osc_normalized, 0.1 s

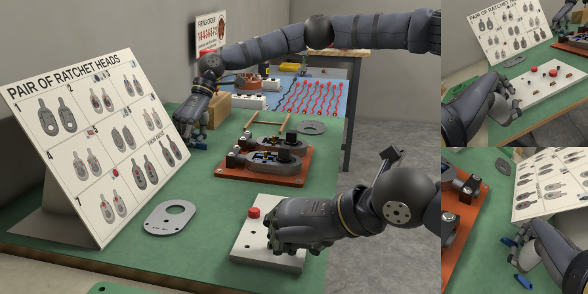R 680 -291 4, 0 0 -100, 61 79 0, 2, tips 18 34 106, 18 57 108, 6 43 71, -10 40 63, -21 39 57. L 532 208 27, 6 -38 -92, -89 40 -22, 4, tips 18 -33 106, 18 -61 108, 6 -43 74, -10 -40 66, -22 -39 60. Base. Camera 681 778 422, -6 -93 -37, -100 6 0

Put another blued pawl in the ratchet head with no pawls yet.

[-0.002, 0.000, 0.008, 0.000, 0.000, 0.000, 1.00, 0.000, 0.000, 0.000, 0.000, 0.000, 0.000, 0.000, 0.000, -0.006, 0.000, 0.000, 0.000, -0.001, 0.000, -0.007, 0.000, 0.000, 0.000, 0.000, 0.000, 0.000, 0.91, 0.000, 0.000, 0.000, 0.000, 0.000, 0.000, 0.000, 0.000, 0.000, 0.000, 0.000, 0.000, 0.000, 0.000, 0.000, 0.000, 0.000, 0.000]
